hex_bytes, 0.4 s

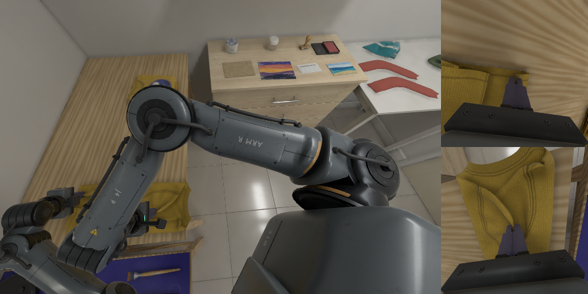R -264 617 14, -2 98 20, 9 20 -98, 4. L -580 630 78, -27 89 36, -3 -39 92, 3. Base. Head -56 65. Camera 662, 0 90 43, 100 0 0

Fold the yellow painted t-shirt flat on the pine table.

80F85A89677080F7FCF168027E0818800800800FFF800800800800800
